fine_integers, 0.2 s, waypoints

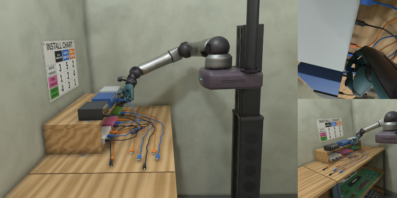R 604 -64 154, 47 88 -7, -11 -2 -99, 0, tips 11 38 105, 18 59 109, 7 45 63, -10 43 56, -22 42 51. Base. Camera 341 1432 496, 5 -97 -22, -100 -4 -5
60446,-6443,15359,-15841,4723,-3027,0,1076,3796,10465,1796,5948,10903,673,4533,6276,-1042,4317,5608,-2191,4197,5109,0,0,0

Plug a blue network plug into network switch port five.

61074,-6582,15348,-15825,4775,-3103,0,2182,6462,8400,2614,2930,8382,674,4458,6240,-1075,4267,5564,-2135,4099,5121,39,-2,-9
